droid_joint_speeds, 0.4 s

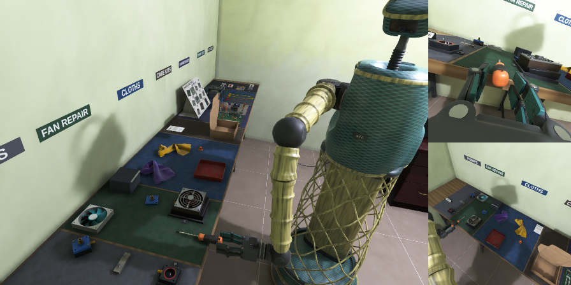R joints 90 -6 13 81 -113 -95 -13, 795 -246 14, 46 -88 -6, -89 -46 -1, 50. Torso joints 820. Base. Camera 1353 160 858, -66 -58 -48, -68 73 6

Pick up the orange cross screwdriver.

[0.00, 0.01, -0.02, 0.00, -0.02, 0.01, 0.01, 0.56, 0.000, 0.000, 0.000, 0.000]
